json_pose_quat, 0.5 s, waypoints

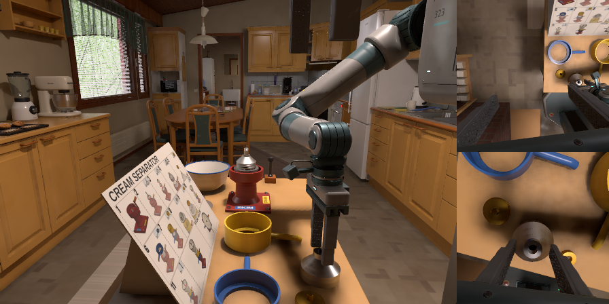R 430 76 67, 0 0 -100, -1 -100 0, 62. L 554 322 494, 0 0 -100, 0 -100 0, 128. Base. Camera 674 667 449, -6 -97 -24, -100 6 -1
{"right": {"position": [0.430, 0.076, 0.067], "rotation": [0.002, 1.000, -0.004, -0.001], "gripper": 0.062}, "left": {"position": [0.554, 0.322, 0.494], "rotation": [0.000, -1.000, 0.000, 0.001], "gripper": 0.128}, "base": [0.000, 0.000, 0.000]}

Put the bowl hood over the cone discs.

{"right": {"position": [0.430, 0.076, 0.065], "gripper": 0.022}, "left": {"position": [0.554, 0.321, 0.494]}}
